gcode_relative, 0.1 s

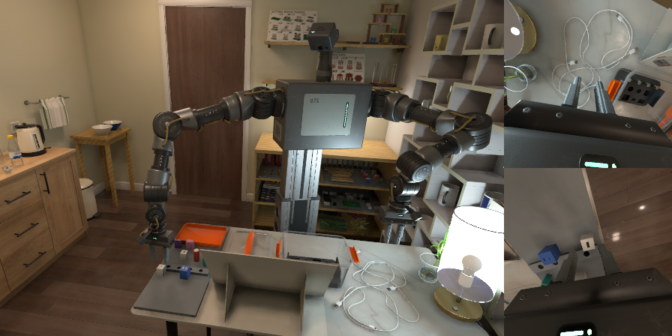R 250 -674 88, 0 0 -100, -40 -92 0, 41. L 448 158 233, 8 -5 -100, -23 -97 3, 26. Base. Camera 1248 -516 838, -92 18 -36, 18 98 3

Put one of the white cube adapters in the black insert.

T1 G91 G1 X-0.2 Y-0.2 Z-7.8
